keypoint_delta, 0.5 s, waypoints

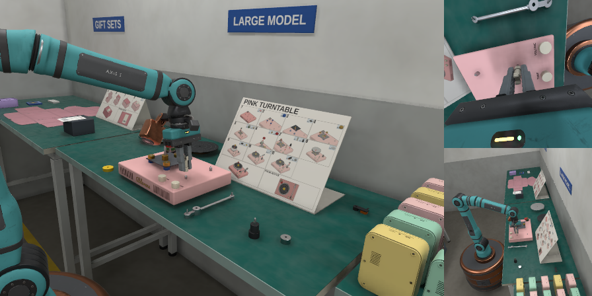R -101 366 953, 11 99 -10, -69 0 -72, 15. Base. Camera 460, 1 30 95, 100 -3 0

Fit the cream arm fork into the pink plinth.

R500507501491500491509500510 B500500500
